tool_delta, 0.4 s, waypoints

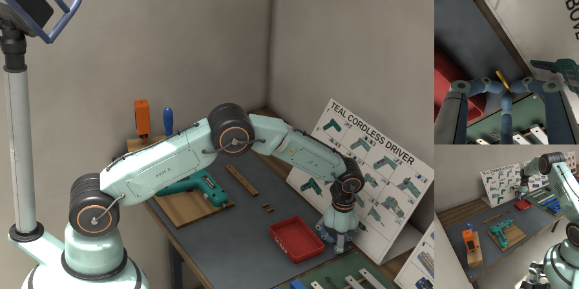R 333 1258 1226, 0 100 1, 82 0 -57, 17, tips 0 -16 132, 14 8 133, -14 8 132. Base. Camera 1263, 0 59 80, 100 0 0

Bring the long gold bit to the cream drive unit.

R500500506500500501501t500500500i500500500m500500500 B500500500
